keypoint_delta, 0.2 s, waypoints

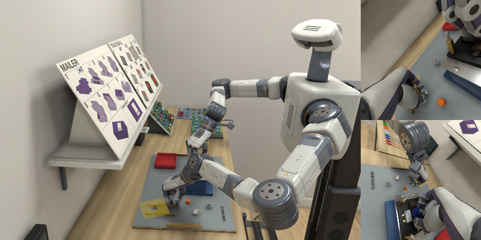R 86 605 1095, 0 100 0, -76 0 -66, 23, tips 15 25 124, 23 64 125, 6 63 125, -10 41 61, -21 41 55. L -8 700 956, 0 100 0, 91 0 -42, 3, tips 15 -33 124, 16 -59 126, 7 -44 67, -10 -41 60, -21 -41 54. Base. Camera 1579, 1 36 93, 100 -2 0

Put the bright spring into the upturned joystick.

R501500500488499490510499509t500505499i500497500m500498499r500500500l500500500 L500475499497501504505501501t501494498i501506498m500500500r500500500l500500500 B500499500
